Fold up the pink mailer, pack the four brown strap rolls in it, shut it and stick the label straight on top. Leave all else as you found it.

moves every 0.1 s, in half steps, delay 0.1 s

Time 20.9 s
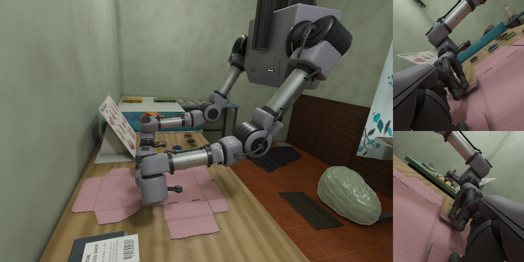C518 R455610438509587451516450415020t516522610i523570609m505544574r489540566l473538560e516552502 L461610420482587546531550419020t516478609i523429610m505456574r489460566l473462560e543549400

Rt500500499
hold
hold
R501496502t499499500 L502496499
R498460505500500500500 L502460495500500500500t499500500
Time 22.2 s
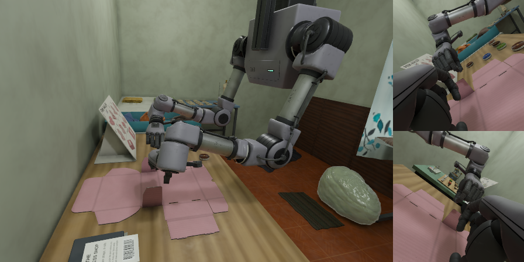C518 R465589455507593463517462409019t515522609i523570609m505544574r489540566l473538560e532559513 L478589410486593535533538413020t515478609i523429610m505456574r489460566l473462560e563558400

R563504583517500503500 L597504461484500494500
R564506585519500502500 L599504462483502492500
R561504578516500501500 L592504466485502492500
R535502547509500500500 L556502478491500495500
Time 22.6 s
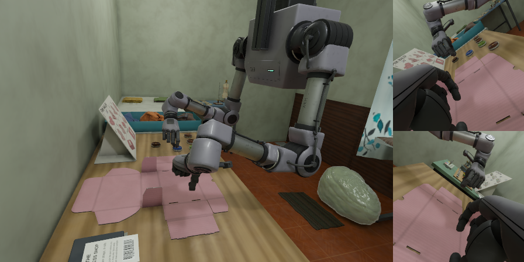C518 R480590476504597477518476404019t515522609i523570609m505544574r489540566l473538560e548561533 L501590401491597522534524409020t515478609i523429610m505456574r489460566l473462560e587561393

R515502517
R497500499
hold
R506504504 L507506501
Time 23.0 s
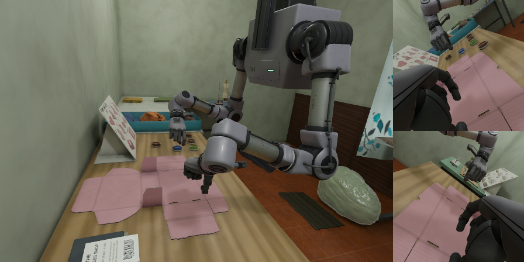C518 R483590480504598479518479404019t515522609i523570609m505544574r489540566l473538560e550560535 L506590398492598519535521409020t515478609i523429610m505456574r489460566l473462560e590560391

R529528515 L533528500
R556554529 L562552500
R571570538 L580568502
R565568536 L575568500
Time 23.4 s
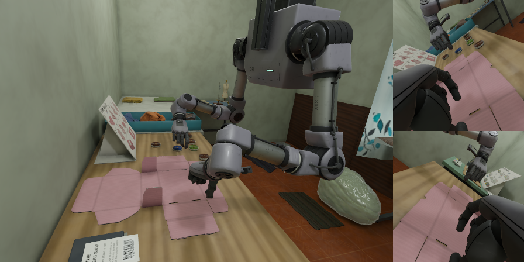C518 R489596483504598479518479404019t515522609i523570609m505544574r489540566l473538560e556559539 L512596398493598519535521409020t515478609i523429610m505456574r489460566l473462560e597560391

R547562524 L553564500
R528556513 L529556502
R512552501 L511552504
R503548496 L503546505
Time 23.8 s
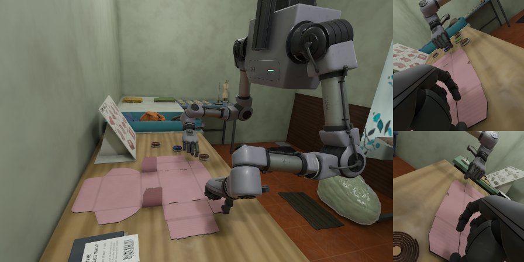C518 R499609488504598479518479404019t515522609i523570609m505544574r489540566l473538560e566557544 L524609399493598520535521409020t515478609i523429610m505456574r489460566l473462560e608558391

R502528490 L498528510
R504508485 L493508514
R505500482 L495500518
R506498484t501500500 L495500518
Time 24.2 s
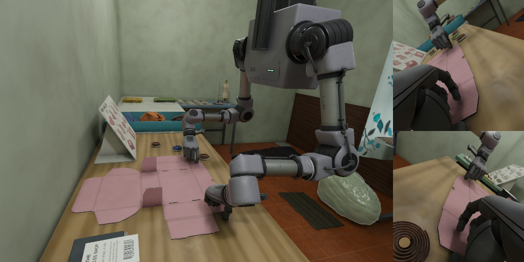C518 R500615486504598479518479404019t515523608i523570609m505544574r489540566l473538560e567559538 L524615401493598519535521409020t515478608i523429610m505456574r489460566l473462560e607559397

R504498489 L497500512t501500500
R503498492t501502500 L499498507503502501500
R503482492492500497500 L499484507508502503500t501497499
R505466491483500497500t501504499 L498466510516500506500t501496499
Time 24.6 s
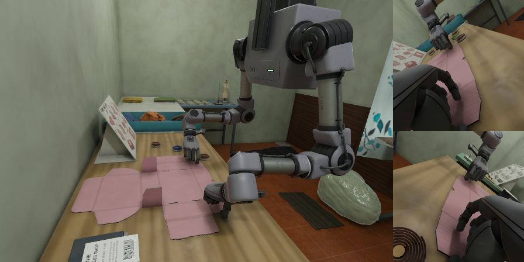C518 R501615485503598480518479404022t515520609i523570609m505544574r489540566l473538560e568559537 L524615402493598519534520408023t515481609i523429610m505456574r489460566l473462560e606559398

R504456489479500497500 L497456512520500506500t501495498
R505456482478500495500t501507497 L497456517521500508500t501493498
R507458477478500495500t501508497 L493458523521500508500t501492498
R511462471478500495500t501509497 L492462530521500508500t501491498
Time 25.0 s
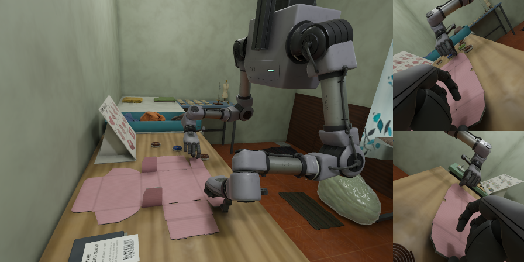C518 R501607483506595468517468407024t516518609i523570609m505544574r489540566l473538560e567557544 L523607404489595530533532411024t515482609i523429610m505456574r489460566l473462560e609557391

R512468464476500496500t501509498 L491466537524500509500t501490498
R515472456476500496500t501508500 L490470544524500509500t500490499
R518482445482500495500t500506501 L487484557518498505500
R520492435t500502503 L484492565t499498502
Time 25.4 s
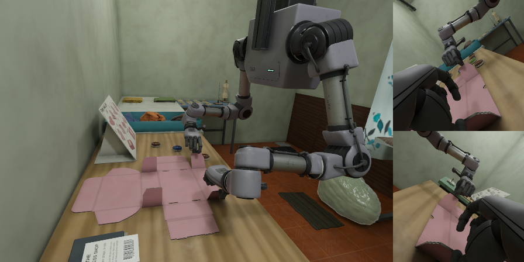C518 R503599477508589455517454413015t516527604i523570609m505544574r489540566l473538560e567556546 L521599411484589543530546417015t517473605i523429610m505456574r489460566l473462560e610557389

R521506433t499497504 L483506568t499503504
R520514433t499496502 L482514566t499504503
R516526440t499496502 L482526561t500504502
R513538448t500496501 L485538553t500504501
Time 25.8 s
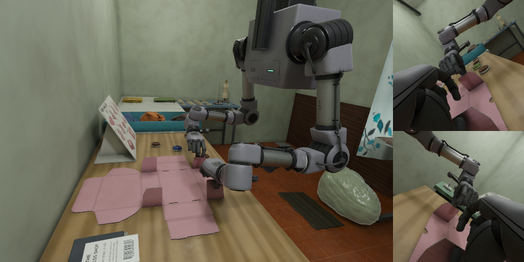C518 R507599463509587451516450415015t516527608i523570609m505544574r489540566l473538560e572560528 L518599424483587546531550419014t516472608i523429610m505456574r489460566l473462560e606560406

R511548457t500496501 L489550543t500504501
R510552469 L492554530t500504501
R506536484t500497501 L495536518
R502514495 Lt500502500
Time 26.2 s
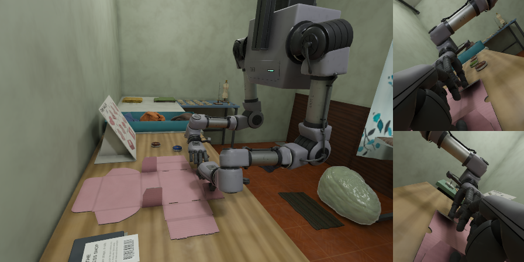C518 R510609454509587451516450415019t515523608i523570609m505544574r489540566l473538560e574560515 L515609434483587547531550419019t515477609i523429610m505456574r489460566l473462560e600561418

L501504502
hold
hold
hold
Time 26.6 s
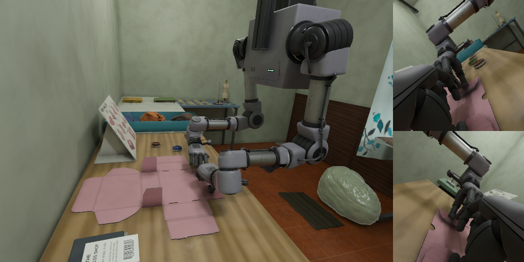C518 R510610453509587452516451414020t516522609i523570609m505544574r489540566l473538560e574560514 L515610434483587546531549418020t516478608i523429610m505456574r489460566l473462560e600561420

Rt499500500 L500504500503502501500
R501496502 L502496499
R498460505 L502460495500500500500
R495420513501500502500 L503420488
R489402523505500502500 L502402475496500500500
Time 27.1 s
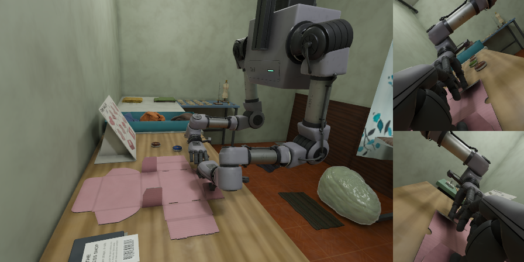C518 R509604454509587452516451414020t515522609i523570609m505544574r489540566l473538560e574560514 L515604433483587545531549418020t516479609i523429610m505456574r489460566l473462560e600561419

R480408533509500500500t501500499 L501408460492500497500t500499500
R461440554512500501500 L495440434489500494500
R444474573514500502500 L489474410486500493500
R434496582517500503500 L485494397484500494500
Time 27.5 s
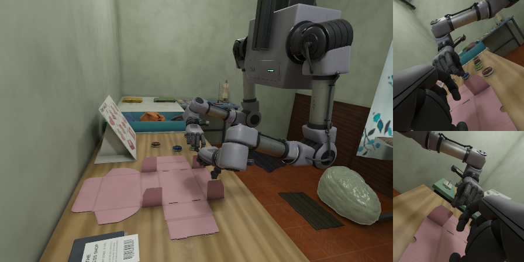C518 R504589463507591458517458411020t516522608i523570609m505544574r489540566l473538560e572560521 L515589423485591539532542415020t516478609i523429610m505456575r489460566l473462560e602561412

R433502584517500503500 L486500394484500494500
R435504583517500503500 L488504395483500492500
R435504583519500502500 L487504396484500494500
R436502581517500503500 L486504399484500494500
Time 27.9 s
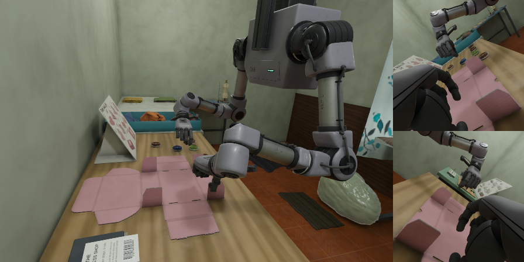C518 R490590481506595470518470406020t516522608i523570609m505544574r489540566l473538560e556558543 L512589400490595528534530411020t516478609i523429610m505456575r489460566l473462560e600558387

R441504576517500503500 L487504402484500494500
R463502548511500504500 L493502442489500496500
R486502518 L498500477
hold
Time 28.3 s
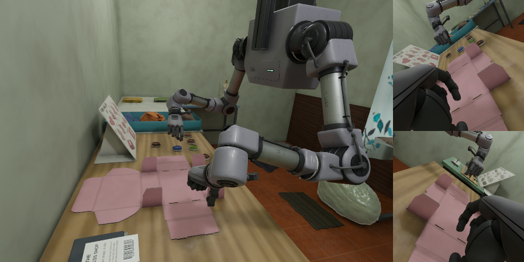C518 R479590494504598479518479404020t516522608i523570609m505544574r489540566l473538560e545552556 L510590384493598520534521409020t516478609i523429610m505456575r489460566l473462560e596553373

hold
hold
hold
R502500499
R504500498
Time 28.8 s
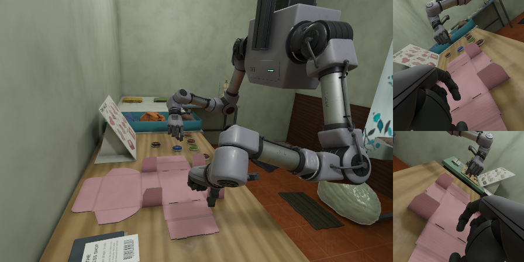C518 R479590494503598479518479404020t516522608i523570609m505544574r489540566l473538560e545552556 L510590384493598520534521408020t516478609i523429610m505456575r489460566l473462560e596553372

hold
hold
hold
R478528510 L487530477
R457558522499500498500 L475560456
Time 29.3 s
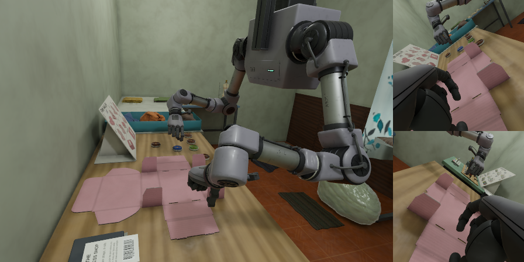C518 R480591494503598479518479404020t516522608i523570609m505544574r489540566l473538560e544553555 L510590383493598520534521408020t516478609i523429610m505456575r489460566l473462560e595553372

R448572526 L467572449503502501500
R456570523498502501500 L470570454
R472564515 L481562469
R484552508 L489550485
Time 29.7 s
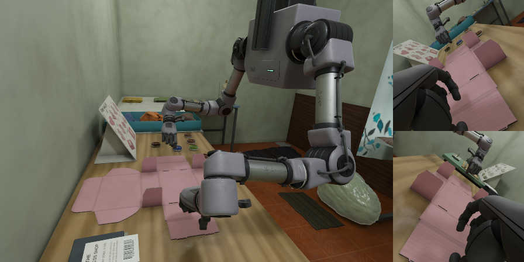C518 R471604499504597478517477404020t516522608i523570609m505544574r489540566l473538560e539554551 L504604374493597522533523409020t516478609i523429610m505456575r489460566l473462560e586554373

R496548502 L496548497
R498542496500500500500 L498544501
R503528492 L497528508
R501508488 L496506511
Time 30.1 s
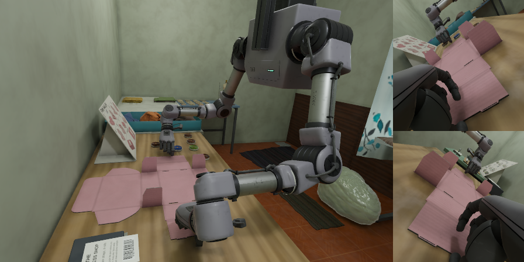C518 R469614499504597477517477404020t516522608i523570609m505544574r489540566l473538560e536555545 L503614372493597521533523408020t516478609i523429610m505456575r489460566l473462560e580555375

R505500487 L498500514
R507500486t499500501 L498500514
R505498487 L498500514
R504498485t499501501 L496498515
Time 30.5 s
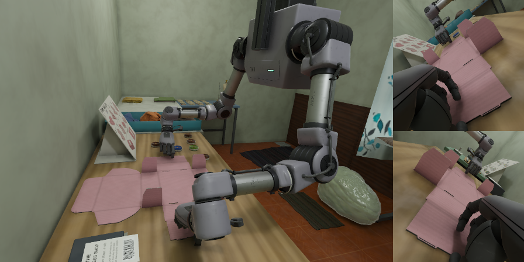C518 R469615497504597478517478404020t516522608i523570609m505544574r489540566l473538560e537556543 L502615375493598521533522408020t515478608i523429610m505456575r489460566l473462560e580556377

L498500514
R504498489496500500500t500504500 L499498512505500502500t500496499
R503486488486500498500t500506499 L497486512516500506500t500494499
R504470485475500494500 L497470517524500509500t501493498
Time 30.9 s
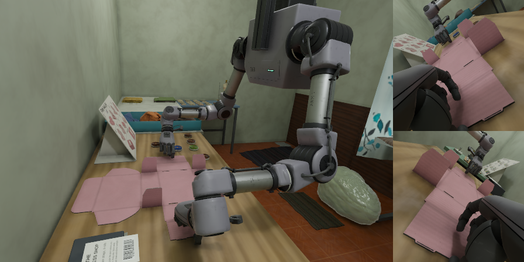C518 R469614496504597478517478404024t515518610i523570609m505544574r489540566l473538560e537556543 L502614376493598520534522408024t515482610i523429610m505456575r489460566l473462560e580556378

R505458482473498495500t501510497 L494458520525500510500t501491497
R507454477476498496500t502512496 L492456526522500510500t502488496
R511460466483500497500t502515495 L491460533516500506500t502486495
R512464459t502516494 L489464543t502485496
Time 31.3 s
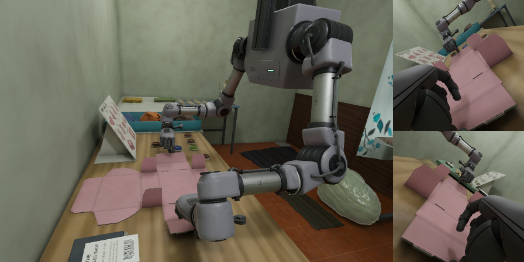C518 R470607494506593464517464408028t514514611i523570609m505544574r489540566l473538560e536554549 L501607377487593534532536412027t515485610i523429610m505456575r489460566l473462560e583554373

R516468444t502516495 L487468557507500501500
R519474438 L486476564t500488499
R515490457t500508500 L491492546
R507496488t500502502 L499496521t499499502
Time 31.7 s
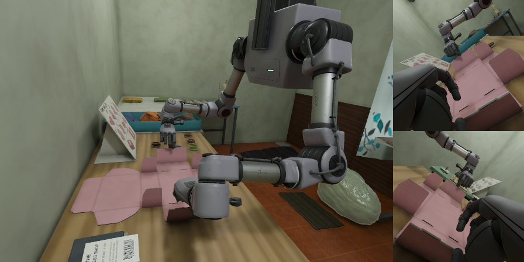C518 R472598484507592461516461410012t516530604i523570609m505544574r489540566l473538560e539556545 L498598387486592537531539414013t516471605i523429610m505456575r489460566l473462560e584556377

R494490529502500499500t500499503 L502484499496500497500t499503503
R483488563504500500500t500496503 L503470496489500496500t499505503
R479512578496500500500t500494503 L491474533t499505502
R483544568481500498500t500494502 L481488573500500500500t500505501
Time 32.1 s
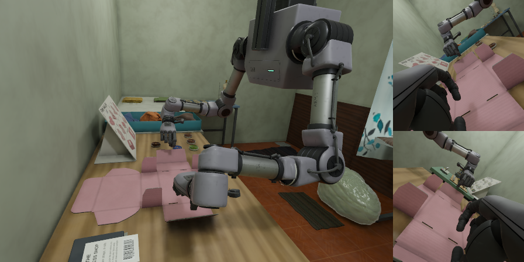C518 R470597492507592462517462409013t516529607i523570609m505544574r489540566l473538560e536552553 L498594388488594533532535412015t515473608i523429610m505456574r489460566l473462560e584557379

R491562537480500496500t500495501 L476494595504500500500
R498562505486500498500 L475494598504500500500
R506546475493500499500 L473498594504500503500t500501500
R512526464 L475510593
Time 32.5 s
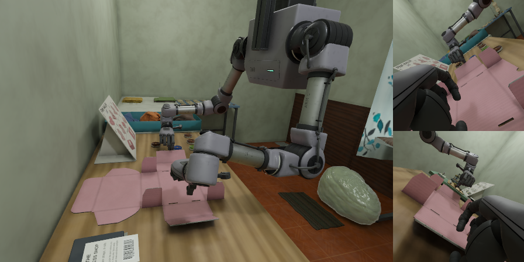C518 R469609497509587451515450415019t516523608i523570609m505544574r489540566l473538560e532552550 L493593407487593535532537413019t515477608i523429610m505456575r489460566l473462560e578561399

R512510459500500500500 L478530585503500501500
R510504460 L480552576
R507500472 L484568556
L489574538
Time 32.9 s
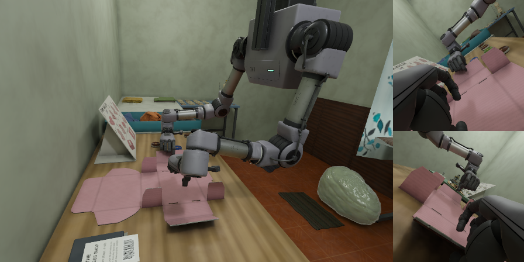C518 R471611490509587451515450415019t516523608i523570609m505544574r489540566l473538560e534555546 L489599423487592537532539414019t515477608i523429610m505456575r489460566l473462560e574561413

L494570525
R502500499 L498554514
R505494482 L498532505
R509488467503500501500
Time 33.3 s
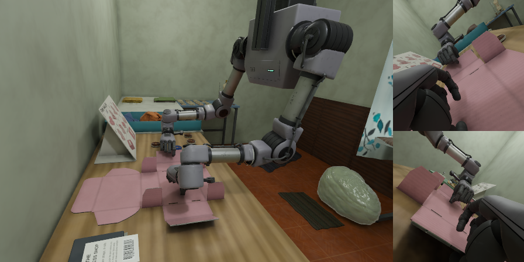C518 R472611488509587451515450415019t516523608i523570609m505544574r489540566l473538560e535555544 L487613429487592536532538413019t516477608i523429610m505456575r489460566l473462560e571560418

R510476464507500501500
R508466470510500502500 Lt499502501
R506460471512500503500t499500500 Lt498502501
R509460467515500504500 Lt498502501
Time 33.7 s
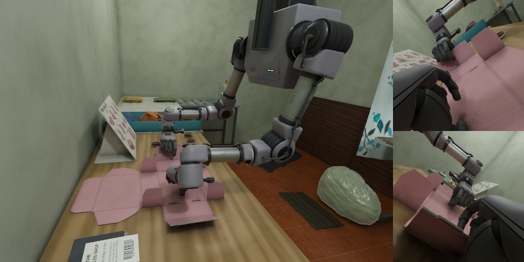C518 R473606482508589455516454413020t516522609i523570609m505544574r489540566l473538560e538557542 L487613429487593534532537413018t517476608i523429610m505456575r489460566l473462560e571560418

R510462464514500502500
R511462462514500502500t500503499
R510466460513500500500l500499500 Lt498501500
R508468465513502500500t500504499
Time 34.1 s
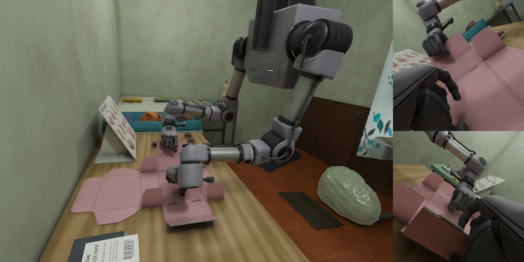C518 R475598477506594465517465408022t515520609i523570609m505544574r489540566l473538560e542559535 L487613429487593534532537413020t516478609i523429610m505456575r489460566l473462560e571560418

R500468496
R490466531503500501500t500505499
R484464556t500505499
R489464556502500499500t500504499 L503506501
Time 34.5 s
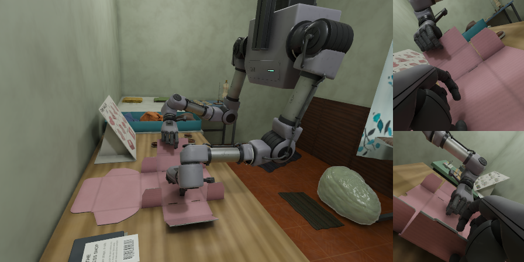C518 R475592476505596472517471406020t515522608i523570609m505544574r489540566l473537560e542560533 L487613429487593534532537413019t515477608i523429610m505456575r489460566l473462560e571560418

R509468547504500498500 L506472493
R530470537504500500500t500499500 L508436485t499502501
R560480514505500502500 L520416473502500499500t501500500
R579488494507500501500t500497501 L535420466496500497500
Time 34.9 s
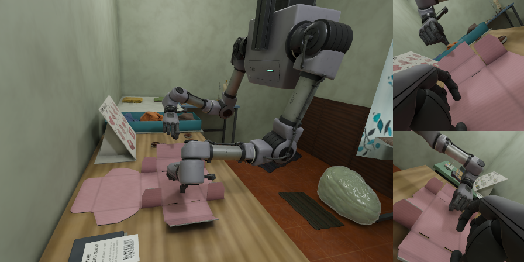C518 R476584486505596474517474405017t515525608i523570609m505544574r489540566l473537560e541555549 L488607428486593535532538413020t514478609i523429610m505456575r489460566l473462560e573561418

R593494481507500501500 L556434458492502497500
R586494482506500499500 L569450454489502496500
R553496491 L577462453489500494500
R519498498502500499500 L577466453486500493500
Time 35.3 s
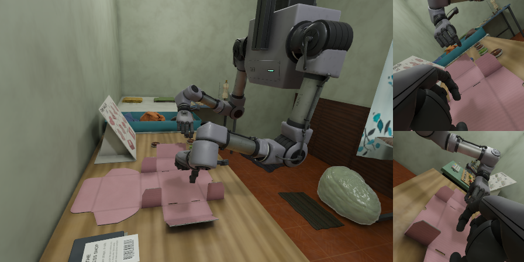C518 R494582484503598479517479404019t515523608i523570609m505544574r489540566l473537560e557556548 L498593420488595530532533411020t515478609i523429610m505456575r489460566l473462560e582562413

L574466456486500493500
L571468458487500495500
L546480472
L517494490498502496500
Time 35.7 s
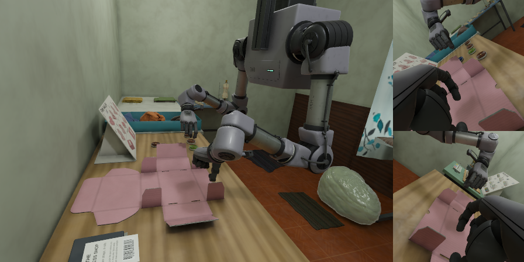C518 R496582484504598480517479404019t515523608i523570609m505544574r489540566l473537560e559557547 L514585410492598520534522408020t515478609i523429610m505456575r489460566l473462560e597562403

L500500500
L498500501500500500500
L500500500
hold
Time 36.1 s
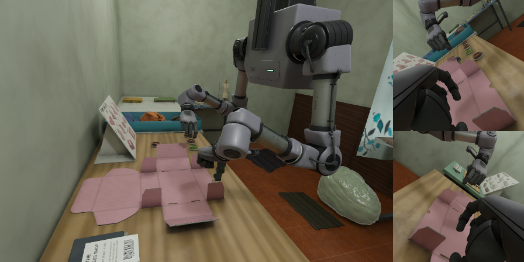C518 R496582484504598480517479404019t515523608i523570609m505544574r489540566l473537560e559557547 L516584408493598519534521408020t515478609i523429610m505456575r489460566l473462560e599561400

hold
Lt500501503i500497505m500500504
Lt500510512i501486513m500495522
Lt500524515i502473514m500472543
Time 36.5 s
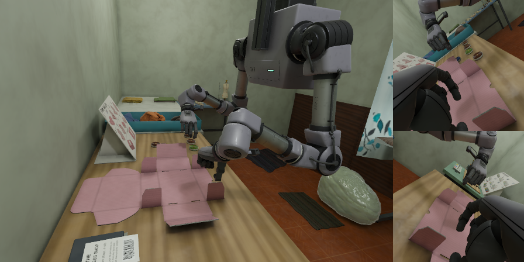C518 R496582484504598480517479404019t515523608i523570609m505544574r489540566l473537560e559557547 L516584408493598519534521408022t515479610i523427613m505457577r489460566l473462560e599561400

Lt500529511i502473509m500448544
Lt500524503i502480501m500448527
Lm500462508
Lm500482501
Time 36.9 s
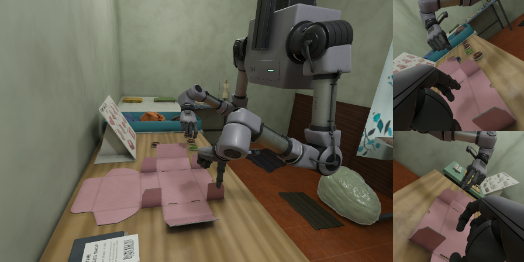C518 R496582484504598480517479404019t515523608i523570609m505544574r489540566l473537560e559557547 L516584408493598519534521408093t515509624i526396625m505406625r489460566l473462560e599561400

Lm500492500
hold
Ri500500501
Rt500497504i500505506m500500505
Rt500488513i501516515m500502523
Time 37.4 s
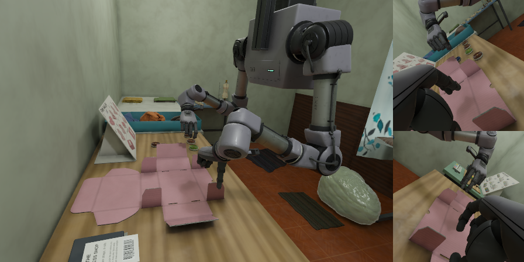C518 R496582484504598480517479404020t515522609i523571610m505544575r489540566l473537560e559557547 L516584408492598519534521408096t515512623i526398626m505394625r489460566l473462560e599561400

Rt500476515i502528514m500525543
Rt500470510i502528508m500557544
Ri501516501m500559527
Rm500533508
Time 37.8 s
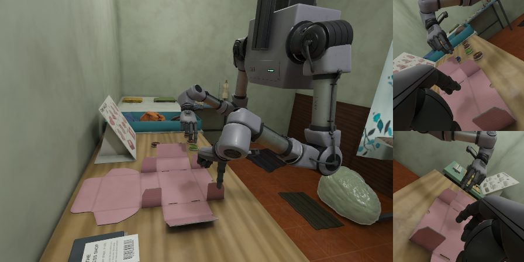C518 R496582484504598480517479404080t515495625i526601625m505580624r489540566l473537560e559557547 L516584408493598519534521408096t515512623i526398626m505394625r489460566l473462560e599561400

Rt500496499i500502499m500515499
hold
hold
R511508481497500512500t500501500i500501500m500499500 L505504506497500512500t500494502i500499500m500501500
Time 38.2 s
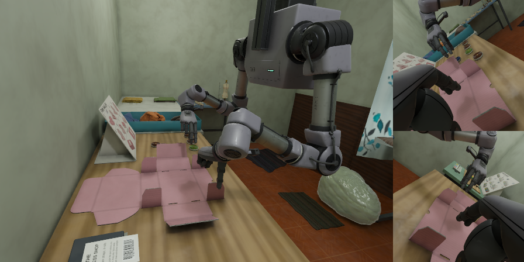C518 R496582484504598480517479404096t515488623i526602626m505605625r489540566l473537560e559557547 L516584408493598519534521408096t515512623i526398626m505394625r489460566l473462560e599561400

R522514463495500527500t500504501i500498500m500494500 L510506513491498524500t500491502i500502500m500505500
R533520453493502532500t500507501i499494500m500490500 L515510513489498529500t500488501i499506500m500508500
R528522456495502531500t500510501i499491500m500489500 L511512515490498531500t500488500i499509500m500510500
R521530464497502526500t500511500i499490499m500489500 L508524512490500527500t500491499i499510499m500511500
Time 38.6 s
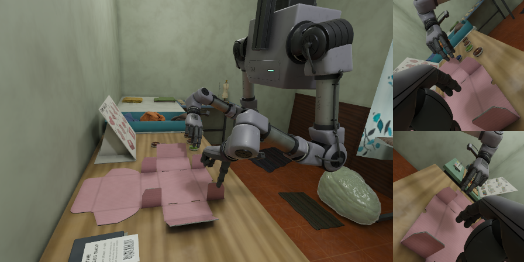C518 R500585476486596475520479404089t515493624i525597626m505598625r489540566l473537560e572559533 L518586410476596514531521407085t515501625i525403626m505400625r489460566l473462560e606560406

R516542473496500520500t500511500i499490499m500489500 L506538508493500519500t500491500i499510500m500511500
R507550488499500512500t500511500i499490500m500489500 L503548505496500511500t500491500i499510500m500511500
R503550496500500504500t500511500i499490500m500489500 L502550504t500489500i499510500m500511500
R502532499t500511500i499489500m500489500 L501532502t500489500i499511500m500511500
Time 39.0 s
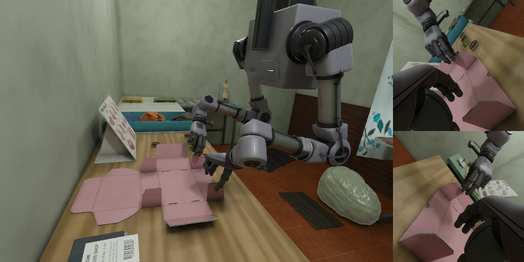C518 R502595471474593474522479405059t515509624i524583625m505583625r489540566l473537560e585557518 L518595412465593510529521406057t515488625i524417626m505415625r489460566l473462560e613558413

Rt500511500i499489500m500489500 Lt500490500i499511500m500511500
Rt500510500i500495500m500495500 Lt500492500i500505500m500511500
Rt500508500i500495500m500495500 Lt500498500i500505500m500505500
Rt500503500i500497500m500497500 Lt500497500i500503500m500505500
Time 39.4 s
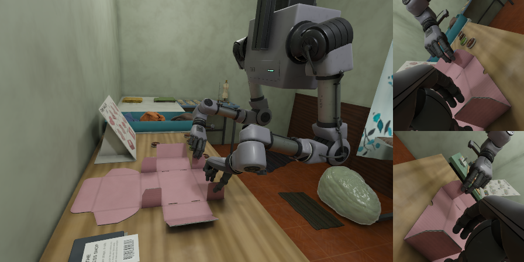C518 R502597472474593474522479405038t515520624i523573625m505573625r489540566l473537560e585557519 L518597412465593510529520406036t515478625i523427626m505427625r489460566l473462560e613558413

Rt500499500i500499500m500499500 Lt500498499i500504499m500502499l500500499
R498500501t500506499i500497499m500497499r500500499l500500499 Lt501490498i499507499m500505499r500500498l500500498
Rt500501500i500499500m500499500r500500499l500501500 Lt500501500i500501500m500501500r500500501l500501500
R498498501t500502500 Lt500496500i500502500m500502500r500501500l500500499
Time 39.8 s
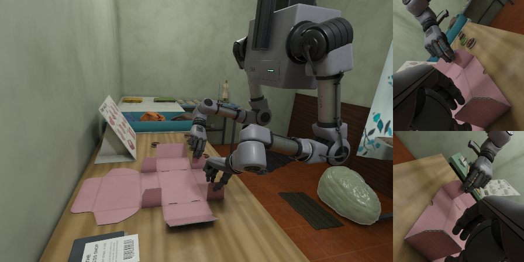C518 R502597472474593474522479405031t515524624i523570625m505570625r489540566l473537559e585557519 L518597412465593510529520406026t516473623i522433625m505431625r489460565l473462559e613558413

Rt501507499i500496500m500496499r500500498l500500499 Lt499504501i500497501m500498501r500500501l500500501
Rt500499500i500500501m500500501r500500501l500499500 Li500498500
Rt500499500i500501500m500501500r500500501
R500502500t499500501i500498500m500498501l500500501 Lt500497500i500504500m500504500
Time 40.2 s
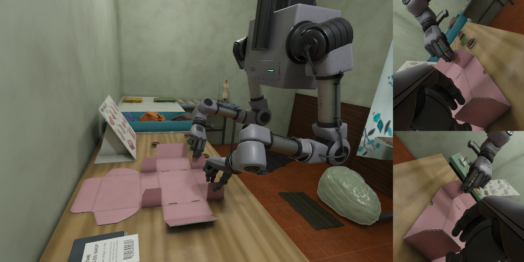C518 R502596472474593474522479405027t515527624i522569626m505568625r489540565l473537559e584557519 L518597412465593510529520406030t515476624i522431625m505430626r489460566l473462559e613558413

Rt500503501i499494500m500495500 L499502498t500495500m500506500
R500504500t500504500i500495500 L499504498t500495500i500505500
Rt500506500i499495500m500494500 Lt500496500i499506500m500506500
R500504500t500505500i499494500m500495500 L500504500t500496500i499506500m500506500
